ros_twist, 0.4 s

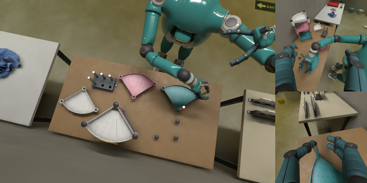R 454 290 231, -1 82 -57, 100 3 3, 29, tips 0 -23 145, 12 23 147, -12 23 147. L 346 205 578, 41 -70 -58, -86 -51 0, 126, tips 0 75 145, 12 -74 147, -12 -74 147. Base. Camera 817 -18 1208, -19 -10 -98, -41 91 -1

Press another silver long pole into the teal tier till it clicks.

right_twist: {linear: {x: 0.005, y: -0.005, z: -0.026}, angular: {x: -0.06, y: 0.02, z: 0.01}}
right_gripper: {position: 0.030}
right_thumb: {thumb_x: 0.000, thumb_y: -0.003, thumb_z: 0.003}
right_index: {index_x: 0.000, index_y: 0.000, index_z: 0.000}
right_middle: {middle_x: 0.000, middle_y: 0.000, middle_z: 0.000}
left_twist: {linear: {x: 0.000, y: 0.000, z: 0.000}, angular: {x: 0.00, y: 0.00, z: 0.00}}
left_gripper: {position: 0.126}
left_thumb: {thumb_x: 0.000, thumb_y: 0.000, thumb_z: 0.000}
left_index: {index_x: 0.000, index_y: 0.000, index_z: 0.000}
left_middle: {middle_x: 0.000, middle_y: 0.000, middle_z: 0.000}
cmd_vel: {linear: {x: 0.000, y: 0.000}, angular: {z: 0.000}}
